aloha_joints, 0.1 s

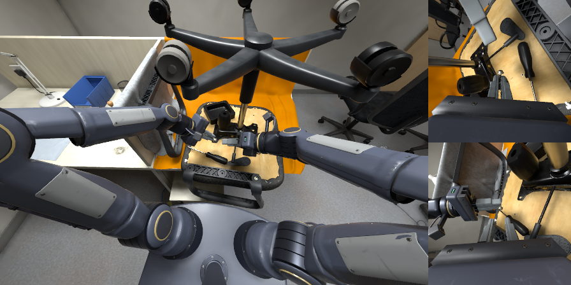R joints -69 9 -55 130 68 37 -55, 362 6 207, 28 79 -55, 35 -62 -70, 23. L joints 3 6 13 124 25 30 35, 405 78 172, 33 -58 -74, -63 45 -63, 4. Torso joints 395. Base. Head 9 54. Camera 43 11 649, 57 9 -81, 15 -99 0
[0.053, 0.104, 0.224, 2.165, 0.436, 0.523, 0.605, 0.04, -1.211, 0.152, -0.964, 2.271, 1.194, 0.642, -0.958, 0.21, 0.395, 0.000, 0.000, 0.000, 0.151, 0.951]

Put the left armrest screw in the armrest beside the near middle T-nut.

[0.002, 0.047, 0.217, 2.233, 0.477, 0.478, 0.956, 0.00, -1.211, 0.152, -0.964, 2.271, 1.194, 0.641, -0.958, 0.21, 0.395, 0.000, 0.000, 0.000, 0.149, 0.951]
